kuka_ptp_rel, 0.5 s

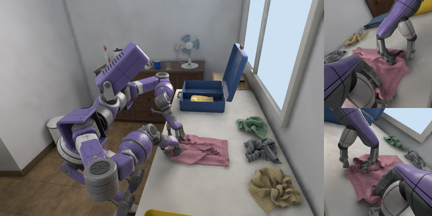R joints 132 54 -102 139 54 -55 66, 423 -47 23, -2 14 -99, 82 56 6, 30, tips 16 24 124, 21 69 125, 4 70 125, -13 70 122. L joints 124 57 -93 140 57 -58 59, 423 59 22, -2 -13 -99, -82 57 -6, 31, tips 15 -24 124, 21 -70 125, 4 -70 125, -12 -70 121. Torso joints 281. Base. Camera 589 -750 690, -23 84 -49, 97 22 -7

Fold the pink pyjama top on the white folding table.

R: PTP_REL {A1 0.22, A2 -0.03, A3 0.02, A4 -0.03, A5 0.78, A6 -0.19, A7 -0.29}
L: PTP_REL {A1 -0.03, A2 0.04, A3 -0.02, A4 0.07, A5 -0.06, A6 -0.01, A7 0.03}
L: GRIP(31.2)
